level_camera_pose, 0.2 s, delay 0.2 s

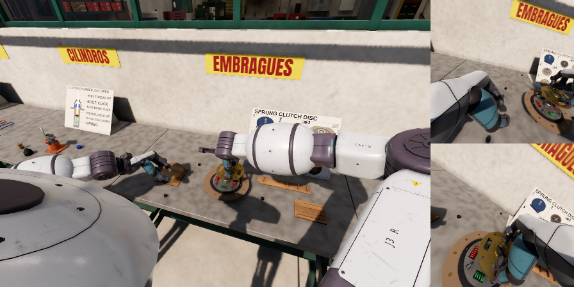R 58 590 646, 2 100 4, 32 -4 95, 22, tips 24 29 134, 25 87 136, 9 56 79. L -218 583 623, 70 71 -3, -5 0 -100, 15, tips 22 -33 153, 23 -83 155, 8 -55 92. Base. Camera 704, -1 57 82, 100 2 0
R514647411502600504532496595022t500500500i500500500m500500500 L446646406570571497495500400015t500500500i500500500m500500500 B500500500

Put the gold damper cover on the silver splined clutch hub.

R510655411501600503532497595007t501516494i503484493 L446646406570571497495500400014
